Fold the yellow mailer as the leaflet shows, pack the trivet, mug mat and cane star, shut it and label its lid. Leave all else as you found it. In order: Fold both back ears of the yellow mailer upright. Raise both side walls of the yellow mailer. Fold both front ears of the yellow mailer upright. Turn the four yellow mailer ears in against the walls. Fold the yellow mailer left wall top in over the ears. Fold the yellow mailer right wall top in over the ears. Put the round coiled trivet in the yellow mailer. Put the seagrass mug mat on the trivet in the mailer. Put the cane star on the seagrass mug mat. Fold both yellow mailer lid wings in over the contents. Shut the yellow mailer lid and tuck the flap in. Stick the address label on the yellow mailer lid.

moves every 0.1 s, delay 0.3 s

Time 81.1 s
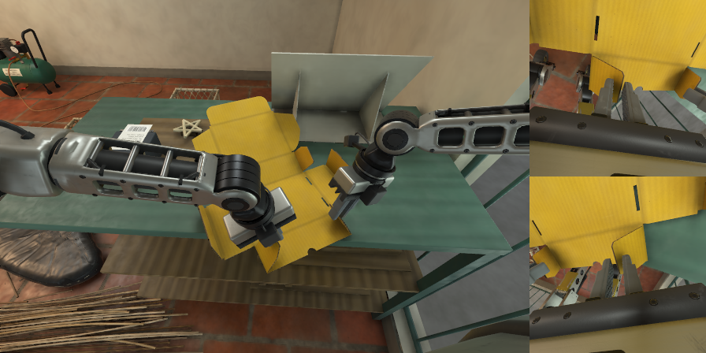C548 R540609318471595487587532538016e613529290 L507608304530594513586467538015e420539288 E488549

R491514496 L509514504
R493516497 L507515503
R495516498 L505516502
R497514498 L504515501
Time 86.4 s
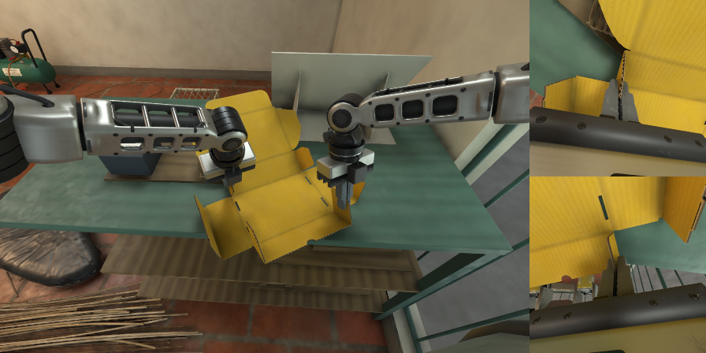C548 R546609326516592464591501543002e591527308 L478610343489596525591500542002e428531292 E488549

R497504508484500491500 L501500499503500502500
R497505507484500492500 L501499499503500502500
R498506507485501492500 L501499499503500501500
R498506506486500492500 L501500499503500501500
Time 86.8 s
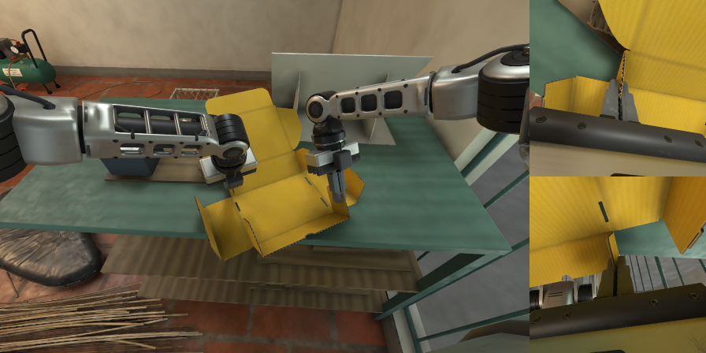C548 R545609329527577442591501542002e574533315 L479611342486594531591500542002e429531292 E488549

R498506503491500495500 L501500499
R500505500497500497540
R501505499500501499540
R501505499501501499540
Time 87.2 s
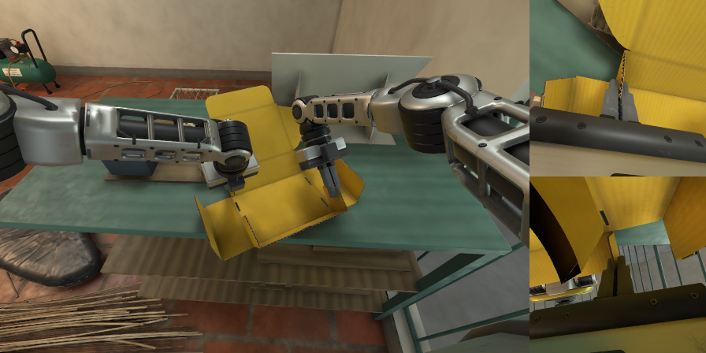C548 R543609332533561428591501542002e557543315 L479611341485593534591500542002e429530292 E488549

R500501500501500500518
hold
R500500500500500500500
R500499501
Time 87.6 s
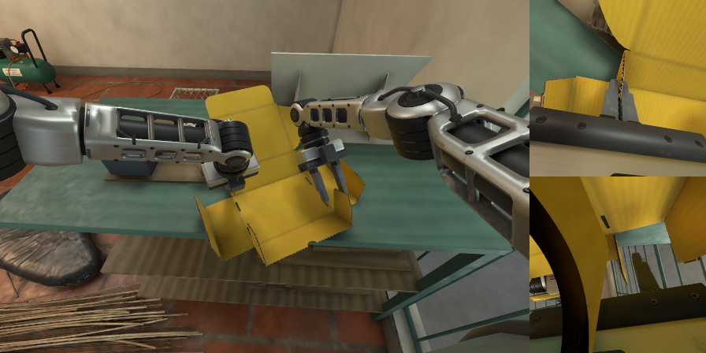C548 R543610332533561428591500542050e556543315 L479611341485593534591500542002e429530292 E488549

R498490505506500503500
R496479510512500506500
R494474514516500507500
R492477516516500507500e523469500
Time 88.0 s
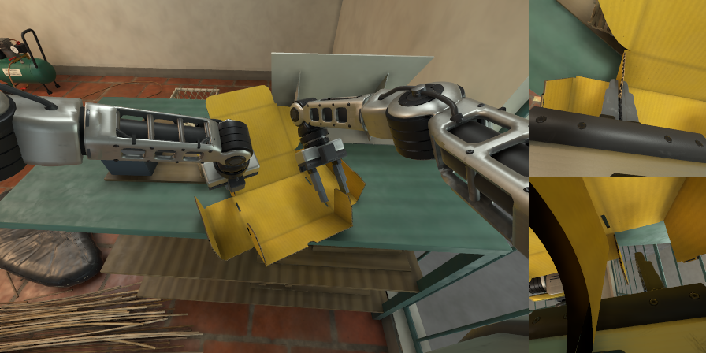C548 R543609333532564430591500542050e558541316 L479611341485593534591500542002e429530292 E488549

R491482519516501507500e517474499
R491488521516501508500
R490494524516500508500
R488499527516500507500
